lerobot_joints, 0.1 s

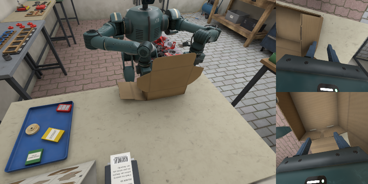R joints 100 31 -94 90 -82 91 -32, 496 -129 87, 0 0 -100, 100 -1 0, 76. L joints 91 32 -74 87 -87 103 -126, 504 136 122, 0 -8 -100, 2 100 -8, 37. Torso joints 251. Base. Camera 1047 -304 618, -66 17 -73, 24 97 1
{"right_j1.pos": 100.1, "right_j2.pos": 31.4, "right_j3.pos": -93.8, "right_j4.pos": 89.6, "right_j5.pos": -81.5, "right_j6.pos": 91.4, "right_j7.pos": -31.6, "right_grip.pos": 69, "left_j1.pos": 90.7, "left_j2.pos": 31.9, "left_j3.pos": -74.2, "left_j4.pos": 86.7, "left_j5.pos": -87.5, "left_j6.pos": 102.5, "left_j7.pos": -125.7, "left_grip.pos": 33, "t1.pos": 251.5, "forward.pos": 0.0, "left.pos": 0.0, "turn_left.pos": 0.0}

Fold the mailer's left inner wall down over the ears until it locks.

{"right_j1.pos": 99.4, "right_j2.pos": 31.5, "right_j3.pos": -94.2, "right_j4.pos": 89.4, "right_j5.pos": -82.0, "right_j6.pos": 90.9, "right_j7.pos": -32.0, "right_grip.pos": 69, "left_j1.pos": 90.5, "left_j2.pos": 26.7, "left_j3.pos": -76.5, "left_j4.pos": 84.8, "left_j5.pos": -89.8, "left_j6.pos": 102.7, "left_j7.pos": -123.3, "left_grip.pos": 48, "t1.pos": 251.0, "forward.pos": 0.1, "left.pos": -0.1, "turn_left.pos": 0.0}
